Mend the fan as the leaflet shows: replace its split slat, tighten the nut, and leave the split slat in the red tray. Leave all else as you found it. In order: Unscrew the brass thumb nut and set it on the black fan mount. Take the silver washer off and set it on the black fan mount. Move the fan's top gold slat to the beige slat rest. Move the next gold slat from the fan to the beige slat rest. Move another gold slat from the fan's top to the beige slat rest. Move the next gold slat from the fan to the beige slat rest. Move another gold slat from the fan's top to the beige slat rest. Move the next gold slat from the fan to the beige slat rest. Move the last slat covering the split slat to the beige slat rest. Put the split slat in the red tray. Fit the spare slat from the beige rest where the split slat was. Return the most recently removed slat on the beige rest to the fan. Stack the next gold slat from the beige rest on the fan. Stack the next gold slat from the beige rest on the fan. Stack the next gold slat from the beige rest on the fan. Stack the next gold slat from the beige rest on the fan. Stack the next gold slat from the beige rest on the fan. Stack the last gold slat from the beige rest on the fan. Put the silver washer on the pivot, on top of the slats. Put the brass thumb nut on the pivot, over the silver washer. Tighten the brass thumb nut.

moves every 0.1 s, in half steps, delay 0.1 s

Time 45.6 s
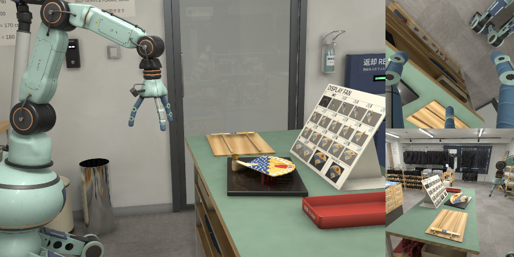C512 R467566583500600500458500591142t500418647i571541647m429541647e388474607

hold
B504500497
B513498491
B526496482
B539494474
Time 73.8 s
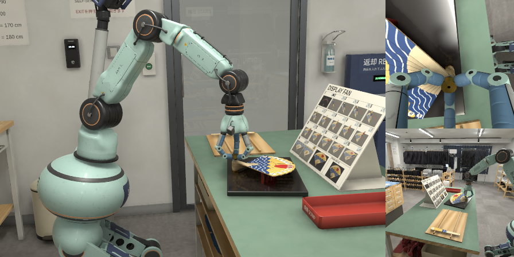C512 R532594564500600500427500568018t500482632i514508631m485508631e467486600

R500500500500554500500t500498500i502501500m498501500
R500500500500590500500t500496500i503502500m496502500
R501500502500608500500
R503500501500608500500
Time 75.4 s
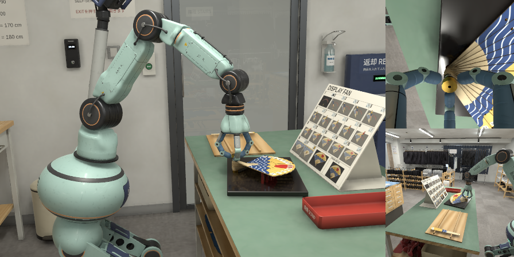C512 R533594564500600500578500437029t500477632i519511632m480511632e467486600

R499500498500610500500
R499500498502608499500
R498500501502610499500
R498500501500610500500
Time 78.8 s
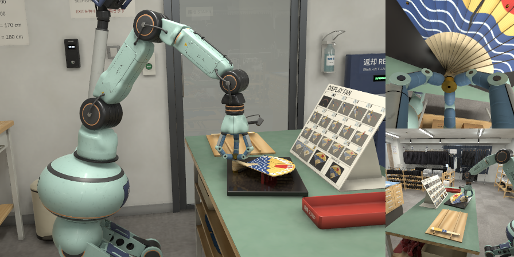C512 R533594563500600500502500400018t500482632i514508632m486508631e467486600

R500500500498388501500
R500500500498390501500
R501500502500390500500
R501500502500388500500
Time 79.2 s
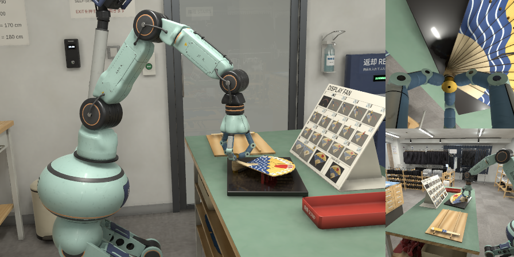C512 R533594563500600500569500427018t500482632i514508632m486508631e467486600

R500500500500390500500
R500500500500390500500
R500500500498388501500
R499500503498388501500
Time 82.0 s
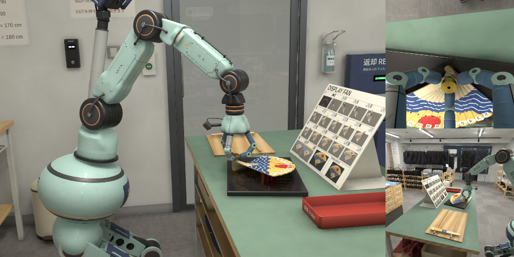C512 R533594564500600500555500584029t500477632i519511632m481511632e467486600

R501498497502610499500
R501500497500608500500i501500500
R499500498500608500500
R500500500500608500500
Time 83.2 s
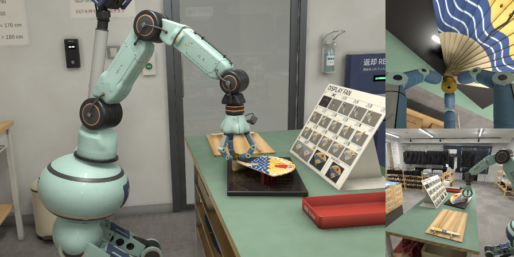C512 R533594563500600500510500400030t500477632i520511632m480511632e467486600

R500500500500610500500
R500500500500610500500
R498500501500602500500
R498500501500564500500
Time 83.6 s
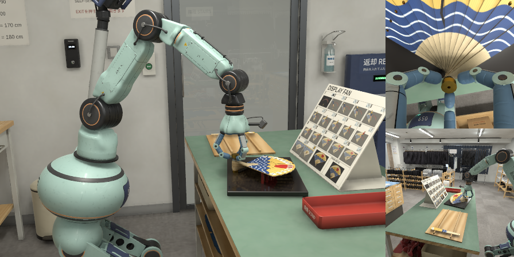C512 R532594563500600500434500425030t500477632i520511632m480511632e467486600

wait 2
R500500500500500500500
hold
Rt500505500i496498500m504498500
hold
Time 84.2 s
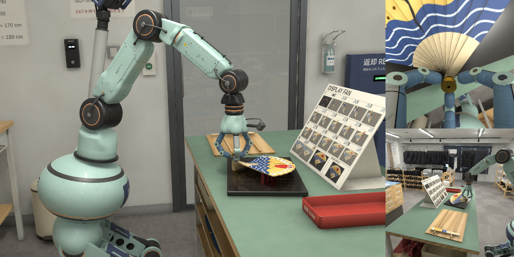C512 R532594563500600500415500447030t500477632i520511632m480511632e467486600

Ri496498500
Rt500499500i500501500m500501500
Rt500501499i498499499m502499499
Rt500504497i494497496m505497496
R500500500500492500500t500506496i492495495m508495495
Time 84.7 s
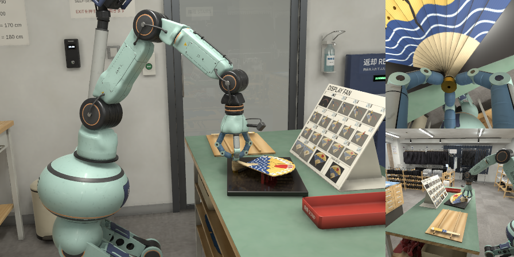C512 R532594563500600500415500447022t500480632i516509632m484510632e467486600

R500500500500456500500
R500498500500416500500t500506497i493496496
R500498500500398500500i494496497m505497498
R502498499500396500500i493495496m506497497
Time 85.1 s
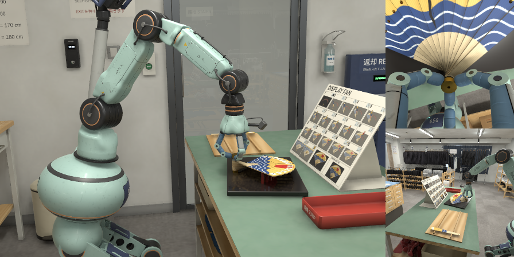C512 R532594563500600500445500416019t500481632i514509631m486508630e467486600

R500498500500396500500
R500500500499394498500
R500498500499394498500t500506497
R500498500500394500500
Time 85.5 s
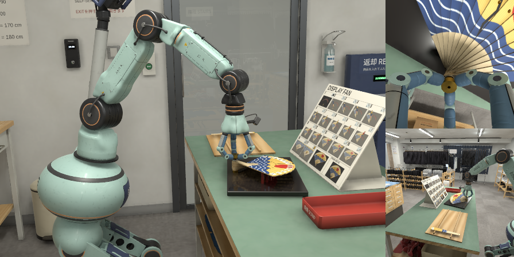C512 R533594563500600500511500401018t500482632i514509631m486508631e467486600

R500500500498394501500
R501498502498396501500
R501498502500396500500
R500498500500396500500
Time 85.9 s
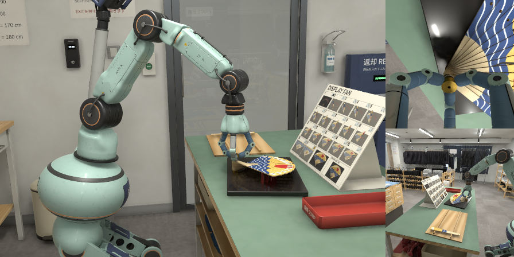C512 R533594564500600500585500447018t500482632i514509632m485509631e467486600

R500498500500394500500
R501498502500394500500
R500498500500396500500
R498498501498396501500
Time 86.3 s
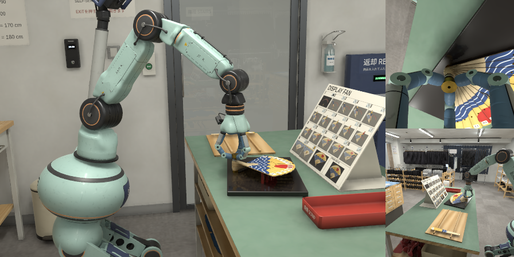C512 R533594564500600500599500514018t500482632i514509632m485508631e467486600

R499500503498394501500
R501500502500402500500
R500500500500438500500
hold
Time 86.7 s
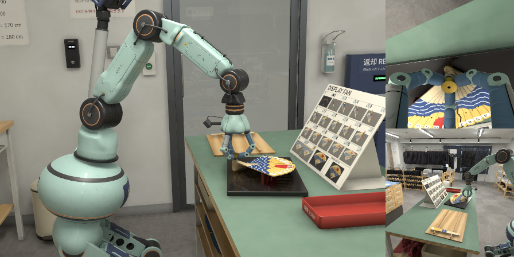C512 R533594564500600500561500579018t500482632i514509632m486509631e467486600

Rt500504498i495495496m505497497
R500500500500500500500t500503498i496496497m504498498
hold
hold
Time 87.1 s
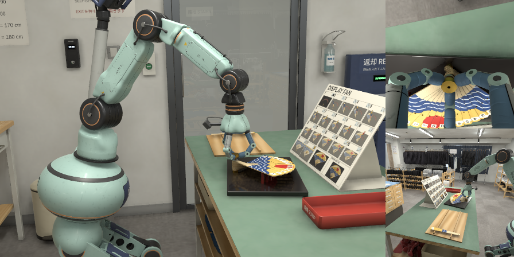C512 R533594564500600500553500585019t500481632i514508632m486509631e467486600

Rt500504498i496497497
R500498500
R500494500
R500494500
R500494500
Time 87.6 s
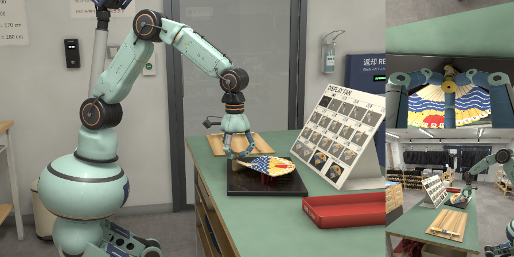C512 R533593564500600500553500585019t500481632i515508632m486509631e467486600

R500492500
R500490500
R500488500
R500488500
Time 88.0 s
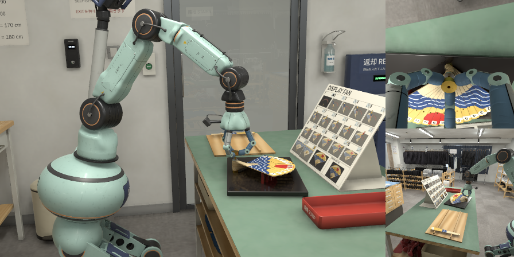C512 R533591564500600500553500585019t500481632i515508632m486509631e466485601

R500488500
R500488500
R500488500
R500490500
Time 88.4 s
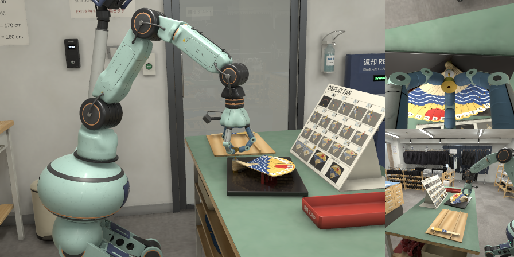C512 R533588564500600500553500585019t500481632i515508632m486509631e465484601

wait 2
R500500500
hold
R499500503
R498500518500502500500
R499500539500506500500
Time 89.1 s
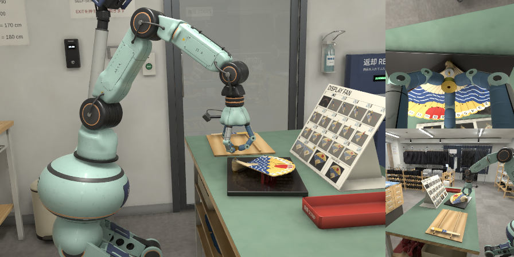C512 R533588564500600500553500585019t500481632i515508632m486509631e465484601

R499498564500508500500
R497502582500510500500
R497522582500510500500m503497498
R497542569500508500500
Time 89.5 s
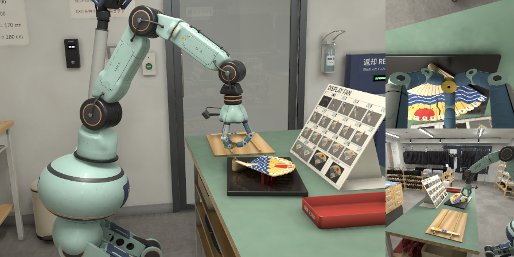C512 R532588577500600500558500582019t500481632i515508632m486509631e462482607

R501556538502506499500
R501562515
R501554502t500505497i495496497m505497497
R500544500t500504498i496497498m504497498
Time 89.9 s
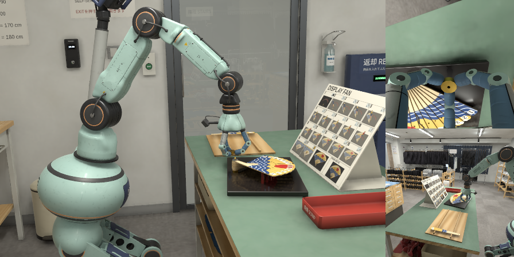C512 R532599586500600500561500579019t500481632i515508631m485508631e466483608

R499522498t500505497i495496497m505497497
Rt500504498i496497498m504498498
R500500500
hold
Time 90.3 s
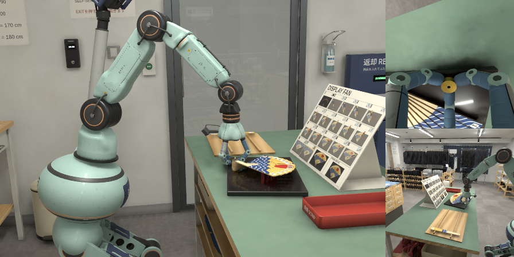C512 R532605586500600500561500579019t500481632i515508632m486508631e469486608

hold
R500502500
R500504500
R500506500
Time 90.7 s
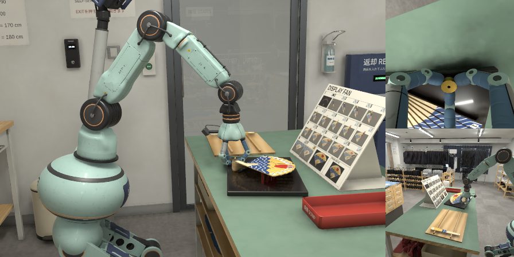C512 R532605586500600500561500579019t500481632i515508632m486508631e469486608

R500506500
R500506500
R500500500t500505498i495496496m504496497
hold
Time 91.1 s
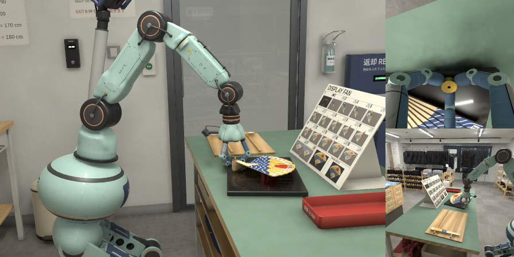C512 R532606586500600500561500579019t500481632i515508632m486508631e469486607

hold
Rm505497497
hold
hold
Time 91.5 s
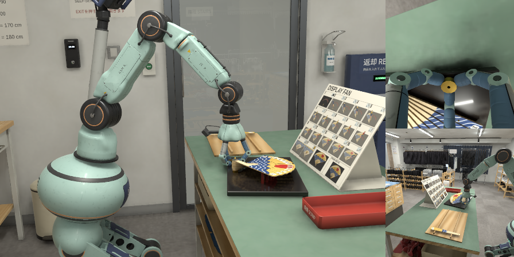C512 R532606586500600500561500579019t500481632i514508631m485508631e469486607

Rt500502499i498498499m502498499
Rt500499500i499500500m500499500
Rt500498500i502501500m498501500
Rt500496500i504502500m496502500
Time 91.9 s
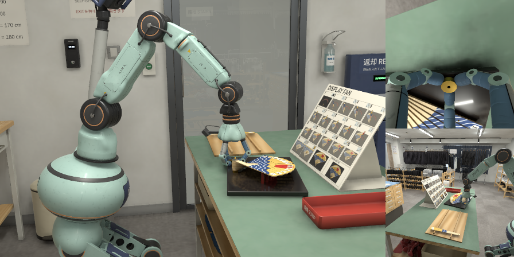C512 R532606586500600500561500579020t500480632i515509632m485508632e469486607

hold
Rt500497500
hold
hold
R500492500t500499501
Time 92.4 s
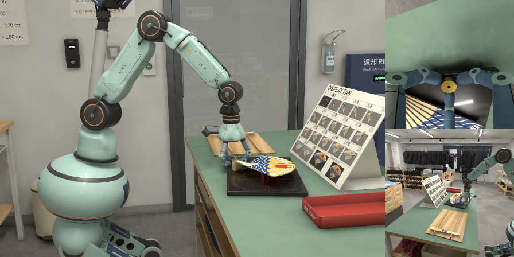C512 R532606586500600500561500579028t500477632i519511632m481510632e469486607

R500480500
R499462496m499501500
R499444492500498500500i501501501m499501501
R502438474500494500500t500501500
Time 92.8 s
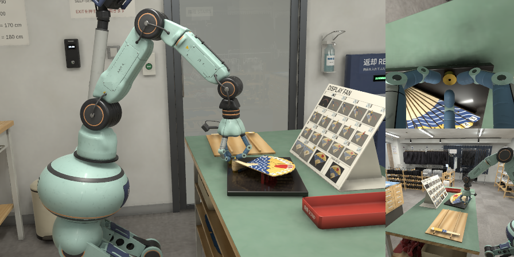C512 R532598585501600500561500579029t500476633i519511632m481511632e465483608

R502444446500490500500
R501464425501486502500
R501486417499484503500i501500500
R502504427498486501500
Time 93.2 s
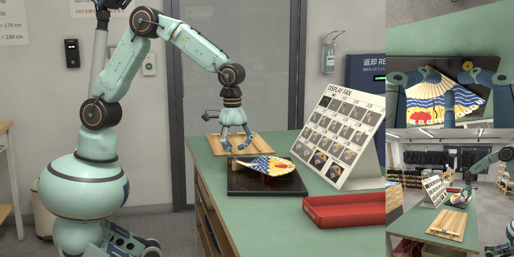C512 R532590573500600501554499584030t500477633i519511633m480511632e463482606

R501514449500490500500
R502514474
R500508489
hold
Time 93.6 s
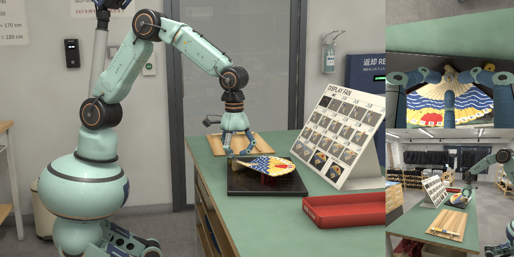C512 R532592564500600501549499587030t500477633i520511633m480511632e466485600

hold
hold
R500506500t500502499i497499499m502499499
R500512500t500504498i495497497m505497497
R500514500t500501500i499500500m501500500
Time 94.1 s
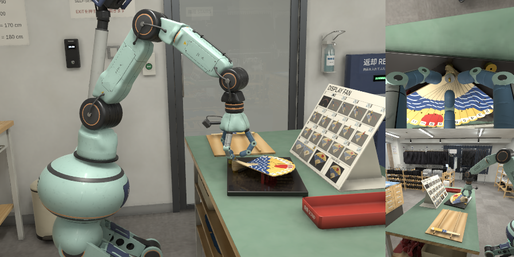C512 R532593564500600500549500587026t500479632i518510632m482510632e467486600

R500514500m499501501
hold
hold
hold
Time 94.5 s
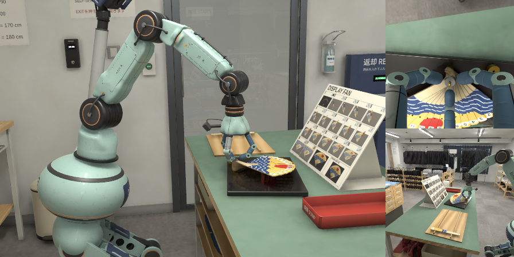C512 R532595564500600500549500587027t500478633i519511632m481511632e468486600

Rt500511500i491494500m509495500
Rt500502499i498498499m502499499
Rt500503500i497498500m503498500
Rt500503500i496498500m504498500
Rt500503501i496498501m504498501
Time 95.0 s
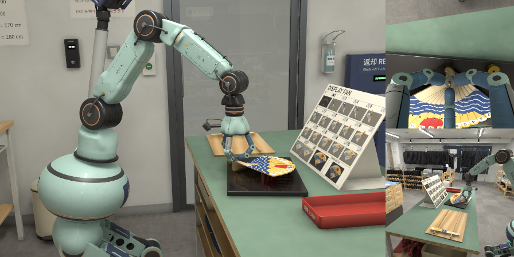C512 R532595564500600500549500587019t500483632i515508632m485509632e468486600

Rt500504500i496498500m504498500
Rt500501499i499499499m501499499
Rt500502498i496498497m504498497
Rt500503497i495497496m505497496
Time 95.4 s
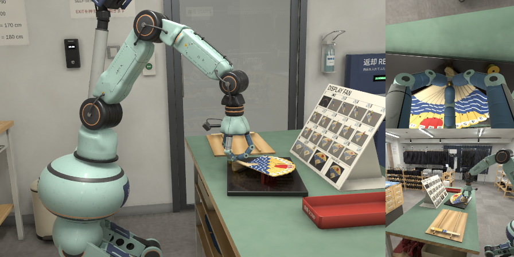C512 R532595564500600500549500587012t500486633i512507633m488507633e468486600

Rt500503498
hold
hold
R500494500m505498497
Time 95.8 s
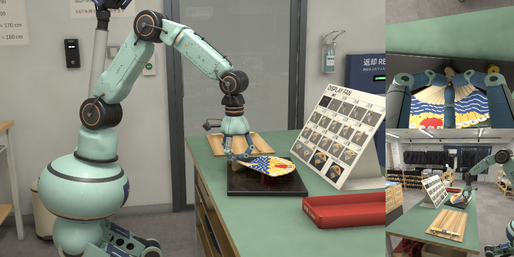C512 R533595564500600500549500587012t500486632i512507633m488507633e468486600

R500486500
R500482500
R500480500
R500482500500498500500
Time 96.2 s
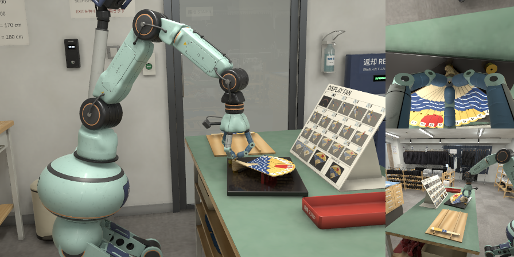C512 R532592564500600500549500587012t500486632i512507633m488507633e467485600

R500482500
R500482500
R500482500
R500490500
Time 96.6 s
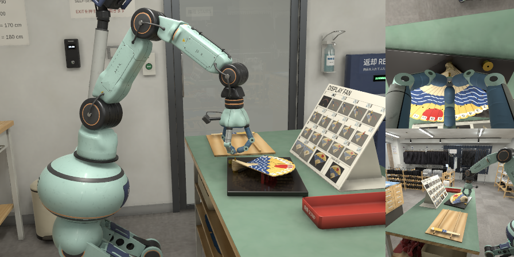C512 R532588564500600500548500588012t500486632i512507633m488507633e465484601

hold
hold
R497500484500504500500
R494500466500508500500
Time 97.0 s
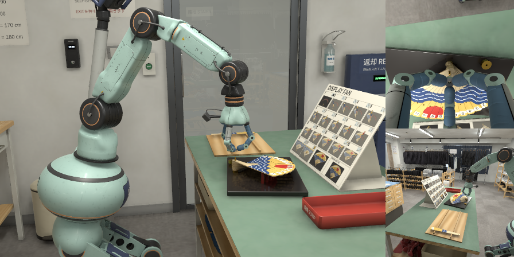C512 R532587564500600500548500588012t500486632i512507633m488507633e465484601

R493500443500512500500
R490500423500516500500
R486500412500518500500
R488504411498520501500
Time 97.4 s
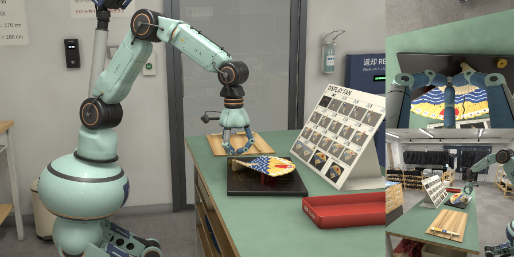C512 R531587552500600501556500583012t500486632i512507633m488507633e466486596

R490524423498518501500
R493546443499512498500
R495558468499506498500
R499558490498502501500
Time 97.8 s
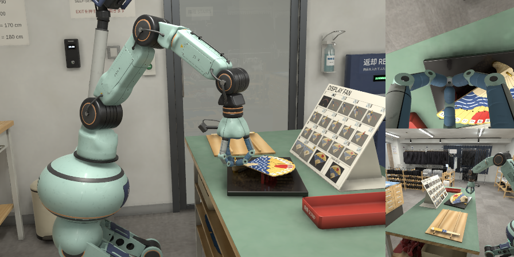C512 R528594535500600501566499575012t500486632i512507633m488507633e470493585

R500548500
R500536500
R500524500
R500516500
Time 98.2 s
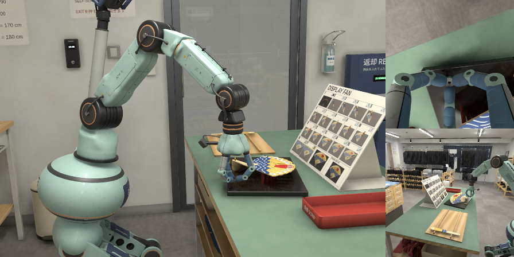C512 R528603534500600500566500575012t500486632i512507633m488507633e472495584

R500508500
hold
hold
Rt500502499i497498498m504499498
Rt500501499i499499499m501499499
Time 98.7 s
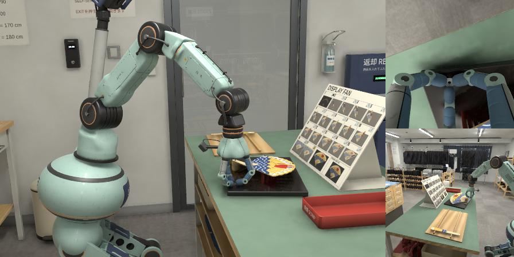C512 R528605534500600500566500575012t500486632i512507633m488507633e473496583

Rt500499500i501501500m499501500
Rt500496500i503502500m497502500
Rt500494500i505503500m495503500
Rt500490500i510505500m491505500
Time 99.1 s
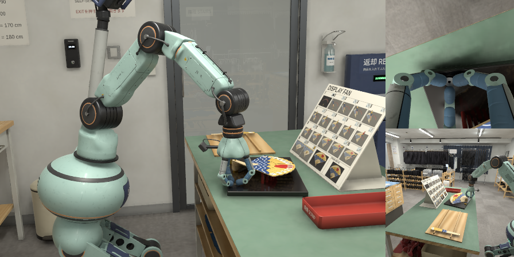C512 R528605534500600500566500575014t500485632i513507633m487508633e473496583

hold
hold
Ri502502500
hold
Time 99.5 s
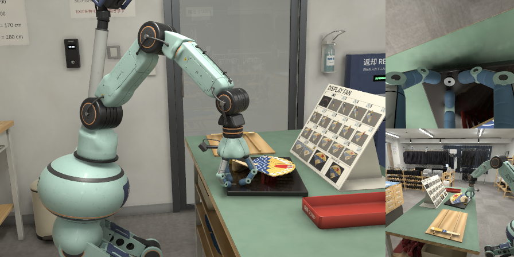C512 R528605534500600500566500575033t500475632i522512633m479512633e473496583

R500496500
R500478500
R501458502
R505438507500502500500
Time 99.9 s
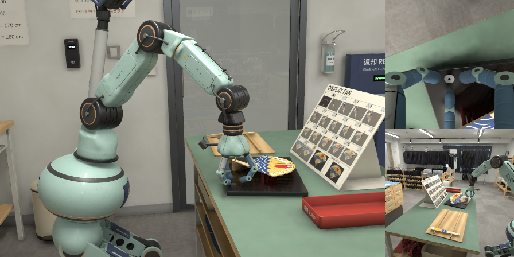C512 R528602534500600500566500575035t500475632i522513633m478513633e472495584

R513430514500506500500
R533438535500514500500
R551458556500522500500
R560488562502524499500
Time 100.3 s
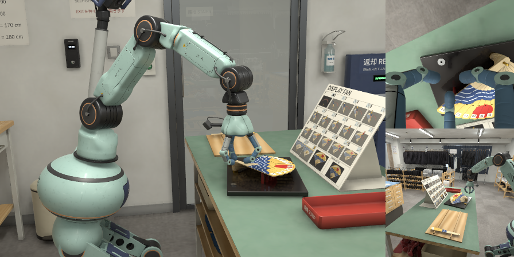C512 R533588540500600499572500569035t500475632i522513633m478513633e470491588

R557512559502524499500
R538530537500516500500
R519536519500508500500
R504524505
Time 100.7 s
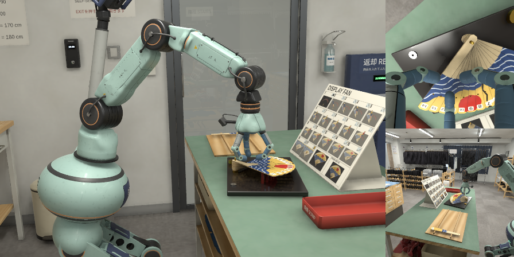C512 R544593550500600499581501558035t500475632i522513633m478513633e475495592

R500508500
hold
R500500500
hold
R499508498
R499516496
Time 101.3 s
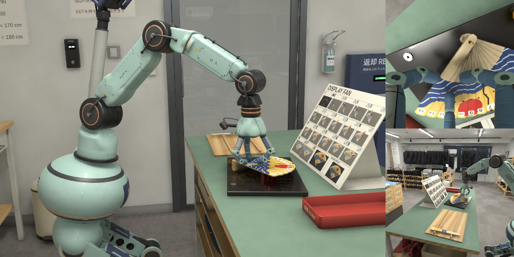C512 R544594550500600500582500558035t500475632i522513633m478513633e476495592

R499516496
R499510498
hold
hold
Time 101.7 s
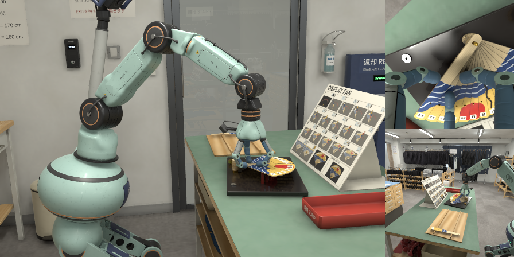C512 R544596550500600500582500558034t500475632i522513632m478512632e476496591

Rt500506501i496498501m504498501
hold
Rt500505500
Rt500499499i496498500m504498500
Rt500500498i499499499m502499499
